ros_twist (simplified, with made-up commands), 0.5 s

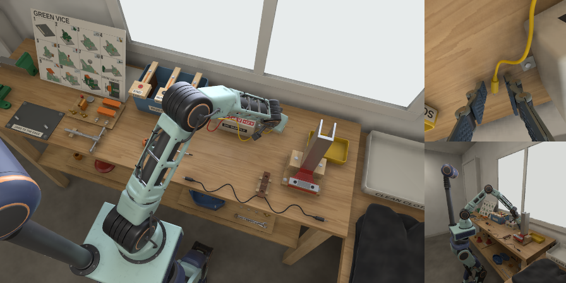R 603 -297 25, 43 -10 -90, 23 97 0, 34. Base. Camera -104 -283 1091, 46 16 -87, 31 -95 -1

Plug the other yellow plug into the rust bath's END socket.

twist: {linear: {x: 0.000, y: 0.000, z: 0.000}, angular: {x: 0.00, y: 0.00, z: 0.00}}
gripper: {position: 0.000}
cmd_vel: {linear: {x: 0.000, y: 0.000}, angular: {z: 0.000}}
